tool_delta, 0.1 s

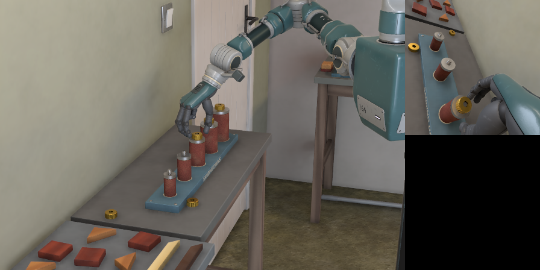R -18 637 1806, 1 100 -1, -88 0 -47, 42, tips 15 18 124, 24 74 125, 6 76 125, -10 40 66, -22 39 60. Base. Camera 752, 0 34 94, 100 0 0

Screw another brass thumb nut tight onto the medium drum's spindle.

R517503500500500500501t500500500i500502500r500500500l500500500 B500500500
